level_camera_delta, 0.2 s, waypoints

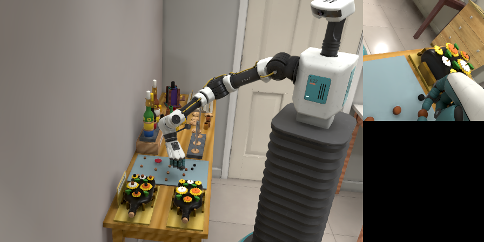R 19 930 1354, 0 100 0, 44 0 -90, 2, tips 18 34 106, 18 58 108, 6 44 64, -10 41 57, -22 41 52. Base. Camera 977, 2 45 89, 100 -4 0

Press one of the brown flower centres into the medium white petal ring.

R504475452500500500498t500503498i501496498m500501499r499501499l500500500 B500500500
